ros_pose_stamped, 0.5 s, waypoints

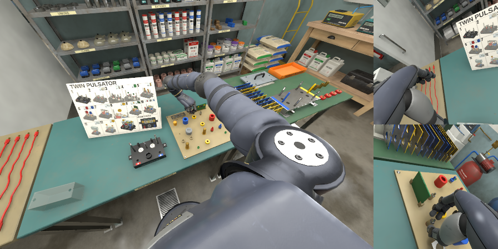R 553 -429 28, -6 -4 -100, -90 -44 7, 17, tips 16 32 123, 24 64 125, 6 65 125, -10 40 65, -21 39 59. L 574 265 348, 0 0 -100, -100 0 0, 96, tips 15 12 123, 21 -106 124, 4 -106 125, -13 -107 122, -28 -104 102. Base. Head -39 51. Camera 110 -48 607, 49 -39 -78, -63 -78 0
right_pose: {position: {x: 0.5528, y: -0.4293, z: 0.0285}, orientation: {x: 0.847, y: -0.530, z: -0.016, w: 0.033}}
right_gripper: {position: 0.0168}
right_thumb: {thumb_x: 0.0155, thumb_y: 0.0325, thumb_z: 0.1234}
right_index: {index_x: 0.0236, index_y: 0.0636, index_z: 0.1248}
right_middle: {middle_x: 0.0060, middle_y: 0.0650, middle_z: 0.1246}
right_ring: {ring_x: -0.0100, ring_y: 0.0403, ring_z: 0.0650}
right_little: {little_x: -0.0210, little_y: 0.0390, little_z: 0.0589}
left_pose: {position: {x: 0.5741, y: 0.2645, z: 0.3478}, orientation: {x: 0.707, y: -0.707, z: 0.000, w: 0.000}}
left_gripper: {position: 0.0960}
left_thumb: {thumb_x: 0.0151, thumb_y: 0.0120, thumb_z: 0.1231}
left_index: {index_x: 0.0211, index_y: -0.1057, index_z: 0.1242}
left_middle: {middle_x: 0.0040, middle_y: -0.1062, middle_z: 0.1253}
left_ring: {ring_x: -0.0125, ring_y: -0.1069, ring_z: 0.1215}
left_little: {little_x: -0.0281, little_y: -0.1044, little_z: 0.1022}
base: {forward: 0.0000, left: 0.0000, turn_left: 0.000}
head: {pan: -0.678, tilt: 0.890}

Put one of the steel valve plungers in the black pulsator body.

right_pose: {position: {x: 0.5530, y: -0.4293, z: 0.0243}, orientation: {x: 0.847, y: -0.530, z: -0.015, w: 0.033}}
right_gripper: {position: 0.0118}
right_thumb: {thumb_x: 0.0150, thumb_y: 0.0341, thumb_z: 0.1231}
right_index: {index_x: 0.0236, index_y: 0.0604, index_z: 0.1249}
right_middle: {middle_x: 0.0062, middle_y: 0.0593, middle_z: 0.1250}
right_ring: {ring_x: -0.0100, ring_y: 0.0403, ring_z: 0.0660}
right_little: {little_x: -0.0203, little_y: 0.0390, little_z: 0.0597}
left_pose: {position: {x: 0.5737, y: 0.2646, z: 0.3480}, orientation: {x: 0.707, y: -0.707, z: 0.000, w: 0.000}}
base: {forward: -0.0001, left: 0.0000, turn_left: 0.000}
head: {pan: -0.675, tilt: 0.889}
